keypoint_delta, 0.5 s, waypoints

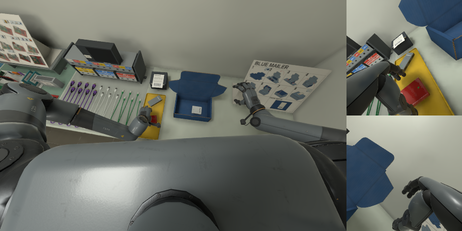R 371 585 366, -16 73 66, -17 -68 71, 68, tips 17 5 123, 27 89 125, 6 89 125, -16 89 121. L -158 716 265, -3 100 2, 8 2 -100, 84, tips 17 3 124, 28 -97 125, 6 -98 125, -17 -97 121. Base. Head -3 69. Camera 1567, 0 93 36, 100 0 0

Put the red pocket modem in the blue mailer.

R500500500499497503501503497t500500500i501501500m500500500r500500500 L500532500499499516501500485t500492501i500504500m500504500r500504500 B500500500
